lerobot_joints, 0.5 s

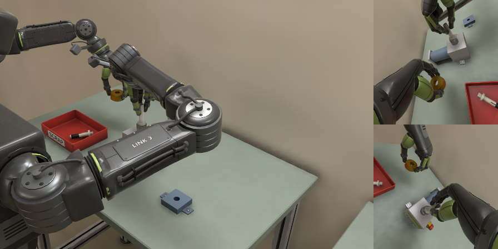R joints 101 20 -85 101 -112 79 -118, 496 27 175, 2 0 -100, 93 36 2, 7, tips 15 35 124, 24 55 125, 6 59 125, -10 43 56, -22 42 51. L joints 98 47 -89 81 114 -66 -35, 554 197 144, 1 1 -100, -41 91 1, 36, tips 15 -20 124, 24 -70 126, 6 -72 125, -10 -43 56, -22 -42 51. Torso joints 365. Base. Camera -224 -738 755, 66 54 -51, 65 -76 5
{"right_j1.pos": 100.6, "right_j2.pos": 20.2, "right_j3.pos": -84.5, "right_j4.pos": 101.4, "right_j5.pos": -112.2, "right_j6.pos": 78.9, "right_j7.pos": -117.6, "right_grip.pos": 7, "right_thumb_x.pos": 14.8, "right_thumb_y.pos": 35.2, "right_thumb_z.pos": 124.3, "right_index_x.pos": 24.1, "right_index_y.pos": 55.1, "right_index_z.pos": 125.3, "right_middle_x.pos": 5.7, "right_middle_y.pos": 59.2, "right_middle_z.pos": 125.4, "right_ring_x.pos": -10.2, "right_ring_y.pos": 42.9, "right_ring_z.pos": 55.8, "right_little_x.pos": -22.0, "right_little_y.pos": 42.1, "right_little_z.pos": 50.9, "left_j1.pos": 97.8, "left_j2.pos": 47.5, "left_j3.pos": -89.3, "left_j4.pos": 80.7, "left_j5.pos": 113.9, "left_j6.pos": -65.9, "left_j7.pos": -35.5, "left_grip.pos": 38, "left_thumb_x.pos": 15.4, "left_thumb_y.pos": -19.7, "left_thumb_z.pos": 124.2, "left_index_x.pos": 24.2, "left_index_y.pos": -70.0, "left_index_z.pos": 126.0, "left_middle_x.pos": 6.4, "left_middle_y.pos": -72.2, "left_middle_z.pos": 125.3, "left_ring_x.pos": -9.9, "left_ring_y.pos": -42.6, "left_ring_z.pos": 56.0, "left_little_x.pos": -22.0, "left_little_y.pos": -41.9, "left_little_z.pos": 51.1, "t1.pos": 364.5, "forward.pos": 0.0, "left.pos": 0.0, "turn_left.pos": 0.0}

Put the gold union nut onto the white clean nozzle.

{"right_j1.pos": 100.6, "right_j2.pos": 30.0, "right_j3.pos": -78.3, "right_j4.pos": 105.3, "right_j5.pos": -106.5, "right_j6.pos": 76.8, "right_j7.pos": -117.0, "right_grip.pos": 33, "right_thumb_x.pos": 14.8, "right_thumb_y.pos": 23.6, "right_thumb_z.pos": 124.2, "right_index_x.pos": 23.4, "right_index_y.pos": 70.4, "right_index_z.pos": 125.2, "right_middle_x.pos": 5.7, "right_middle_y.pos": 70.6, "right_middle_z.pos": 125.3, "right_ring_x.pos": -10.1, "right_ring_y.pos": 40.2, "right_ring_z.pos": 62.2, "right_little_x.pos": -21.2, "right_little_y.pos": 39.5, "right_little_z.pos": 57.1, "left_j1.pos": 108.1, "left_j2.pos": 47.3, "left_j3.pos": -95.5, "left_j4.pos": 96.8, "left_j5.pos": 93.5, "left_j6.pos": -60.6, "left_j7.pos": 13.9, "left_grip.pos": 23, "left_thumb_x.pos": 16.4, "left_thumb_y.pos": -40.7, "left_thumb_z.pos": 119.2, "left_index_x.pos": 22.5, "left_index_y.pos": -59.9, "left_index_z.pos": 123.5, "left_middle_x.pos": 6.1, "left_middle_y.pos": -62.1, "left_middle_z.pos": 122.2, "left_ring_x.pos": -10.0, "left_ring_y.pos": -42.3, "left_ring_z.pos": 56.2, "left_little_x.pos": -21.5, "left_little_y.pos": -41.2, "left_little_z.pos": 51.2, "t1.pos": 364.5, "forward.pos": 0.0, "left.pos": 0.0, "turn_left.pos": 0.0}
